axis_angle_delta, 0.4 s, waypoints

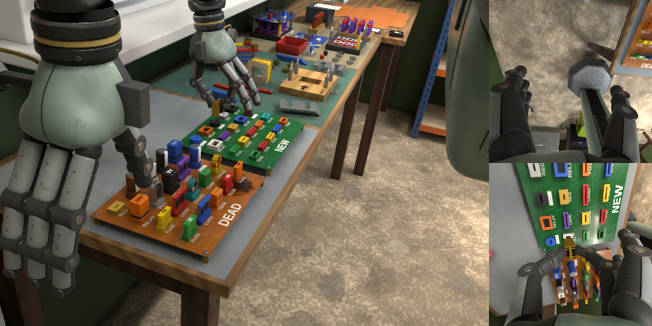R 518 -279 98, -16 0 -99, -99 3 16, 9, tips 0 -15 144, 23 79 145, 0 12 146, -23 79 145. L 399 269 216, 0 0 -100, 0 -100 0, 126, tips 0 76 145, 23 -74 147, 0 -74 147, -23 -74 147. Base. Camera 179 535 471, 27 -82 -51, -93 -36 8

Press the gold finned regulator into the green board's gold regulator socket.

right position: -1.2 -7.4 -2.8; rotation: -0.22 0.97 -0.02 0.7; gripper: 0.0; thumb: 0.0 3.0 -1.7; index: 0.0 0.0 0.0; middle: 0.0 -4.2 -3.1; ring: 0.0 0.0 0.0
left position: 0.0 -0.1 0.0; rotation: 0.69 -0.72 0.05 0.1
base: 0.0 0.0 0.0
